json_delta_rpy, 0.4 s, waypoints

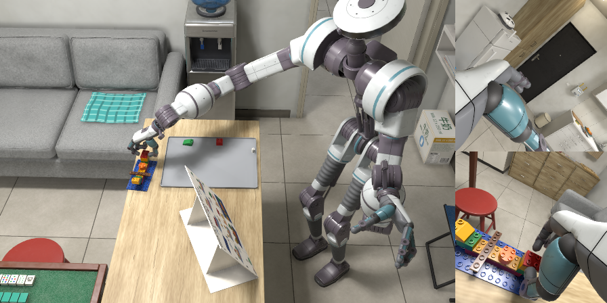R 780 -504 65, 6 6 -100, 75 -66 0, 21, tips 24 29 133, 25 87 135, 9 54 83. L 542 621 525, 96 21 -16, 22 -98 0, 119, tips 21 14 152, 30 -130 154, 6 -130 154. Base. Camera 1315 1076 1616, -39 -62 -68, -85 53 0

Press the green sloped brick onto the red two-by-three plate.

{"right": {"position": {"x": -7.2, "y": -1.5, "z": 17.5}, "grip": 0.19, "thumb": {"thumb_x": 0.1, "thumb_y": -0.6, "thumb_z": 0.0}, "index": {"index_x": -0.2, "index_y": 0.8, "index_z": -0.1}, "middle": {"middle_x": 0.0, "middle_y": -0.5, "middle_z": 9.3}}, "left": {"position": {"x": 0.1, "y": -0.2, "z": 0.0}, "rotation": {"roll": -0.1, "pitch": 0.4, "yaw": -0.1}, "thumb": {"thumb_x": 0.0, "thumb_y": -0.1, "thumb_z": 0.0}, "index": {"index_x": 0.0, "index_y": 0.1, "index_z": 0.0}, "middle": {"middle_x": 0.0, "middle_y": 0.1, "middle_z": 0.0}}, "base": {"forward": -0.1, "left": 0.7, "turn_left": 0.0}}
